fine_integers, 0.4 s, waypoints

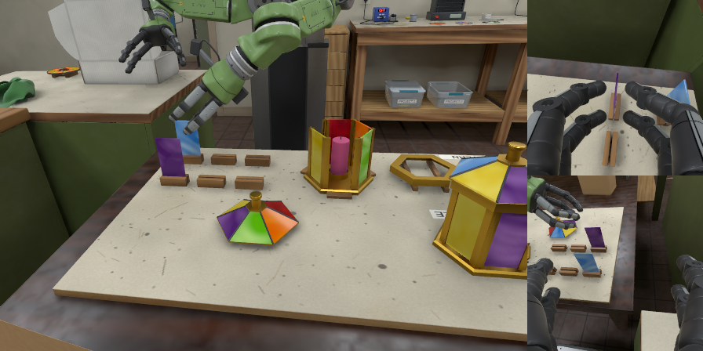R 310 -316 241, 85 17 -50, 14 -99 -9, 126, tips 18 -74 147, 18 74 147, -18 74 147, -18 -74 147. L 553 -152 167, 7 -76 -65, -100 -9 0, 19, tips 18 18 147, 18 -17 147, -18 -17 147, -18 17 146. Base. Camera 1193 120 395, -87 -15 -48, -15 99 -4
30960,-31602,24058,-25989,-1237,-14786,12610,1842,-7383,14668,1842,7365,14673,-1842,7365,14673,-1842,-7364,14674,55320,-15176,16697,17972,-16371,8260,1909,1843,1765,14682,1842,-1744,14686,-1842,-1715,14663,-1842,1728,14634,0,0,0

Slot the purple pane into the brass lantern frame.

30982,-31669,24029,-25974,-1244,-14804,12610,1842,-7381,14669,1842,7362,14675,-1842,7362,14674,-1842,-7362,14674,55627,-20282,15865,17160,-16952,8008,1909,1843,1724,14679,1842,-1667,14677,-1842,-1726,14658,-1842,1741,14630,-10,-17,-1
